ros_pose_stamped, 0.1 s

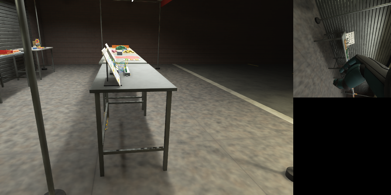R 419 -199 1024, 53 -31 -79, 66 74 15, 14, tips 12 21 104, 12 57 105, 6 36 62. Base. Camera -1322 -413 1203, 73 -61 -31, -64 -77 2
pose: {position: {x: 0.4193, y: -0.1994, z: 1.0239}, orientation: {x: 0.361, y: 0.875, z: -0.045, w: 0.320}}
gripper: {position: 0.0137}
thumb: {thumb_x: 0.0124, thumb_y: 0.0207, thumb_z: 0.1043}
index: {index_x: 0.0124, index_y: 0.0574, index_z: 0.1055}
middle: {middle_x: 0.0056, middle_y: 0.0365, middle_z: 0.0622}
base: {forward: 0.0000, left: 0.0000, turn_left: 0.000}

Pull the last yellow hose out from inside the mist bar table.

pose: {position: {x: 0.4180, y: -0.1994, z: 1.0244}, orientation: {x: 0.361, y: 0.875, z: -0.045, w: 0.320}}
gripper: {position: 0.0139}
thumb: {thumb_x: 0.0130, thumb_y: 0.0203, thumb_z: 0.1045}
index: {index_x: 0.0122, index_y: 0.0574, index_z: 0.1055}
middle: {middle_x: 0.0056, middle_y: 0.0366, middle_z: 0.0623}
base: {forward: 0.0077, left: 0.0028, turn_left: -0.014}
